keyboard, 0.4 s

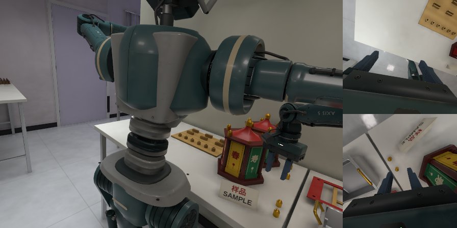R 386 321 531, 0 100 1, -55 -1 83, 40. L -134 82 1049, 1 100 0, 81 -1 -58, 110. Base. Camera 463, 2 27 96, 100 -9 0

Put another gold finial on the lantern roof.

R> d9 f61 s36
